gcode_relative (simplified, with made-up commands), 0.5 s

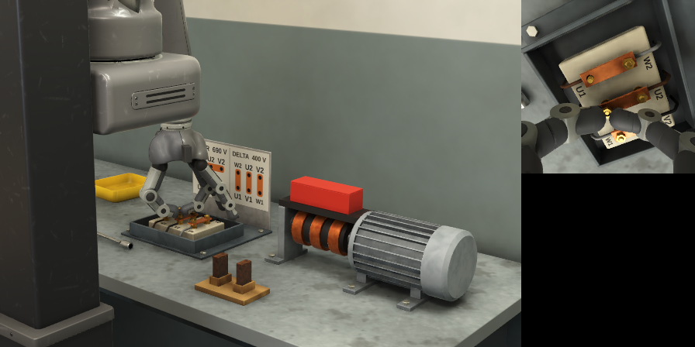R 445 253 54, 2 -1 -100, 89 -45 3, 2, tips 0 -14 158, 30 103 173, 0 11 160, -30 100 174. Base. Camera -714 -910 573, 74 62 -26, 64 -77 1

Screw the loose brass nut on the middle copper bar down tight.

G91 G1 X-0.4 Y-0.3 Z-0.3 A0.1 B-0.1 C-60.5 S0.5
M100 (index) 0.0 -7.3 2.9
